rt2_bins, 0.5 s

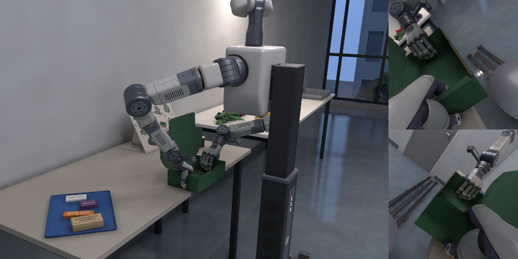R 287 -130 800, 2 27 -96, 1 96 27, 13, tips 16 35 123, 20 62 124, 4 63 124, -12 63 121, -28 65 109. L 289 115 796, 0 2 -100, 2 100 2, 7, tips 16 -33 124, 21 -54 124, 4 -58 124, -13 -55 123, -28 -68 109. Base. Camera -541 1512 1509, 48 -84 -26, -86 -50 3

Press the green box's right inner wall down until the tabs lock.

0 128 128 129 123 129 127 255 129 131 127 128 127 128 128 126 129 128 128 128 128 128 128 128 128 128 128 128 128 255 128 128 128 128 128 128 128 128 128 128 128 128 128 128 128 128 128 128
